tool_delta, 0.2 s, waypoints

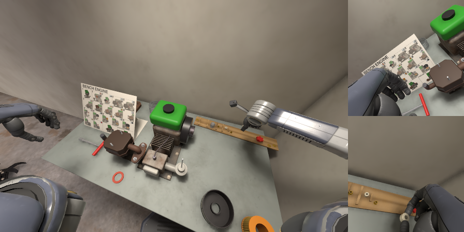R 375 496 374, 0 100 0, 72 0 69, 3, tips 18 33 106, 18 58 108, 7 44 64, -10 42 57, -22 41 52. L -413 310 219, 1 100 0, -25 0 -97, 35, tips 15 -22 124, 21 -72 126, 4 -72 125, -13 -73 121, -28 -74 110. Base. Head 5 47. Camera 673, 0 73 68, 100 0 0

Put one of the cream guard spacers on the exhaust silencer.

R533462488501501488497t500502498i500495498m500500500r500500500l500500500 L500500500t500500501i500500500m500500500r500500500l499501500 B500500500
